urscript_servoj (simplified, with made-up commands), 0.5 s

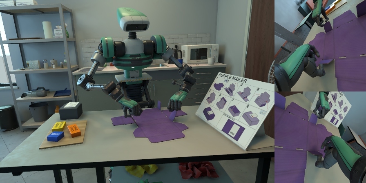R joints 31 36 -32 92 71 -63 -43, 505 -131 50, 5 10 -99, 43 90 11, 14, tips 16 25 105, 18 65 103, 6 44 71, -10 40 63, -21 39 56. L joints 36 38 -39 90 75 -58 -43, 512 117 49, 6 -11 -99, -41 90 -13, 15, tips 15 -24 105, 18 -64 104, 6 -44 71, -10 -40 63, -21 -39 57. Torso joints 284. Base. Camera 1439 -339 456, -94 24 -25, 26 97 -5
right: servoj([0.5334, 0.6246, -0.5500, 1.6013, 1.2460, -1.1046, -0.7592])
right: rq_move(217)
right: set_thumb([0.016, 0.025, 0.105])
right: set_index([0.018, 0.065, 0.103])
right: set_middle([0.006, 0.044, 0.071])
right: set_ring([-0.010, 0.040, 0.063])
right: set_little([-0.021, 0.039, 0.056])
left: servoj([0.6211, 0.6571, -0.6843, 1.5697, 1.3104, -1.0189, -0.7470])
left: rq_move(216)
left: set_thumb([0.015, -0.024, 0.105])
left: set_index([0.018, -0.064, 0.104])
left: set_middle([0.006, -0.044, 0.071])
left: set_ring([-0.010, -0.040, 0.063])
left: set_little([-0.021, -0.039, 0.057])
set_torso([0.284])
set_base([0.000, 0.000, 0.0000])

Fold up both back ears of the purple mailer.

right: servoj([0.5663, 0.5332, -0.6239, 1.6180, 1.1324, -1.0875, -0.6421])
right: rq_move(255)
right: set_thumb([0.018, 0.036, 0.103])
right: set_index([0.019, 0.058, 0.104])
right: set_middle([0.006, 0.044, 0.066])
right: set_ring([-0.010, 0.041, 0.059])
right: set_little([-0.021, 0.040, 0.054])
left: servoj([0.6504, 0.5624, -0.7485, 1.5868, 1.1903, -1.0048, -0.6203])
left: rq_move(252)
left: set_thumb([0.018, -0.036, 0.104])
left: set_index([0.019, -0.058, 0.104])
left: set_middle([0.006, -0.044, 0.066])
left: set_ring([-0.010, -0.040, 0.059])
left: set_little([-0.021, -0.040, 0.054])
set_base([0.000, 0.000, -0.0001])
